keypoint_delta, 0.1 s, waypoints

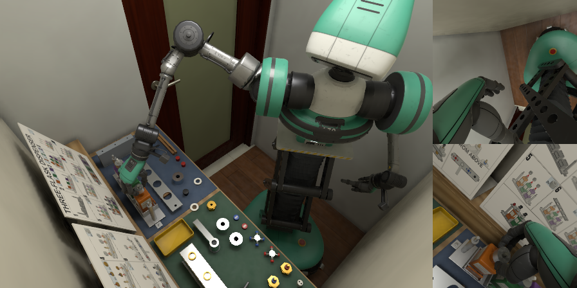R -281 832 512, 1 100 3, -66 3 -75, 23, tips 15 26 124, 24 63 125, 5 64 125, -10 43 56, -22 41 51. L 582 1013 639, -66 56 50, -69 -71 -12, 96, tips 15 12 123, 21 -106 124, 4 -106 125, -13 -107 122, -28 -104 102. Base. Camera 1846, 0 76 66, 100 0 0

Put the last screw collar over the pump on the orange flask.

R501501503493501479500499517t504528491i497485495m500488495r500500500l501500501 L500500501501500500500501499 B500500500
